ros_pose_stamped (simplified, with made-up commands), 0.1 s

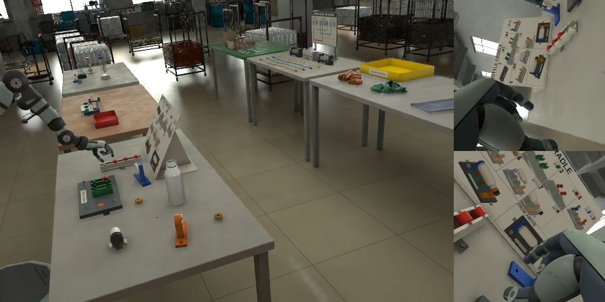R 556 -322 104, 29 -10 -95, 90 -32 30, 23, tips 12 14 105, 13 64 106, 5 37 62, -8 34 55. L 524 157 173, 47 -5 -88, -43 86 -27, 30, tips 13 -10 105, 13 -68 105, 5 -36 62, -8 -34 55. Base. Camera -47 -1965 794, 57 72 -40, 75 -65 -10
right_pose: {position: {x: 0.5558, y: -0.3216, z: 0.1044}, orientation: {x: 0.806, y: 0.571, z: 0.089, w: 0.125}}
right_gripper: {position: 0.0235}
right_thumb: {thumb_x: 0.0124, thumb_y: 0.0143, thumb_z: 0.1046}
right_index: {index_x: 0.0125, index_y: 0.0642, index_z: 0.1056}
right_middle: {middle_x: 0.0053, middle_y: 0.0365, middle_z: 0.0621}
right_ring: {ring_x: -0.0083, ring_y: 0.0338, ring_z: 0.0553}
left_pose: {position: {x: 0.5244, y: 0.1565, z: 0.1727}, orientation: {x: -0.248, y: 0.938, z: -0.087, w: 0.226}}
left_gripper: {position: 0.0301}
left_thumb: {thumb_x: 0.0126, thumb_y: -0.0097, thumb_z: 0.1047}
left_index: {index_x: 0.0126, index_y: -0.0684, index_z: 0.1053}
left_middle: {middle_x: 0.0055, middle_y: -0.0363, middle_z: 0.0619}
left_ring: {ring_x: -0.0083, ring_y: -0.0336, ring_z: 0.0553}
base: {forward: 0.0000, left: 0.0000, turn_left: 0.000}

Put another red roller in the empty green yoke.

right_pose: {position: {x: 0.5845, y: -0.2799, z: 0.1036}, orientation: {x: 0.806, y: 0.571, z: 0.089, w: 0.126}}
right_gripper: {position: 0.0233}
right_thumb: {thumb_x: 0.0125, thumb_y: 0.0139, thumb_z: 0.1046}
right_index: {index_x: 0.0125, index_y: 0.0646, index_z: 0.1055}
right_middle: {middle_x: 0.0053, middle_y: 0.0365, middle_z: 0.0619}
right_ring: {ring_x: -0.0083, ring_y: 0.0340, ring_z: 0.0548}
left_pose: {position: {x: 0.5243, y: 0.1565, z: 0.1729}, orientation: {x: -0.248, y: 0.938, z: -0.087, w: 0.226}}
left_gripper: {position: 0.0303}
left_thumb: {thumb_x: 0.0127, thumb_y: -0.0096, thumb_z: 0.1047}
left_index: {index_x: 0.0126, index_y: -0.0685, index_z: 0.1053}
left_middle: {middle_x: 0.0055, middle_y: -0.0368, middle_z: 0.0614}
left_ring: {ring_x: -0.0083, ring_y: -0.0336, ring_z: 0.0554}
base: {forward: 0.0000, left: -0.0001, turn_left: 0.000}
